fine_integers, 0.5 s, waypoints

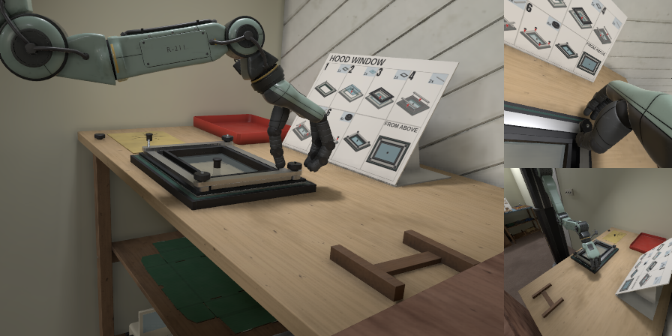R 736 -131 60, 0 0 -100, 94 -34 0, 40, tips 20 26 149, 27 85 150, 6 86 150, -16 86 145. Base. Camera 216 -880 283, 47 84 -26, 88 -48 5
73569,-13086,5962,25727,18020,-70,4038,1970,2629,14890,2670,8511,14991,558,8641,14956,-1606,8642,14528,0,0,0

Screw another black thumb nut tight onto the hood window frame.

73561,-13127,5990,19305,24755,79,4015,1957,2616,14854,2667,8433,15000,556,8620,14949,-1604,8649,14525,0,0,0
